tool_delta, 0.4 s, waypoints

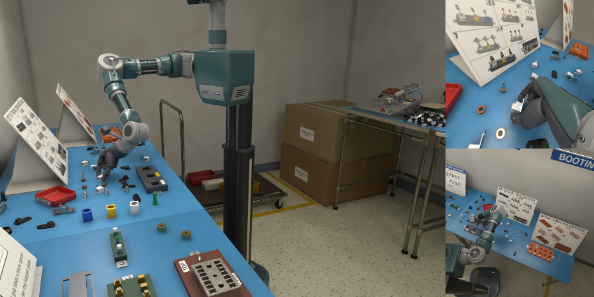R -445 471 1148, -33 90 -30, -67 0 74, 19, tips 15 23 124, 15 71 125, 6 43 74, -10 40 66, -21 39 59. Base. Camera 1389, 0 30 95, 100 -1 0

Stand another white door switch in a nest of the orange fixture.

R500500500500500500490t500508500i500492500m500500500r500500500l500500500 B500500500
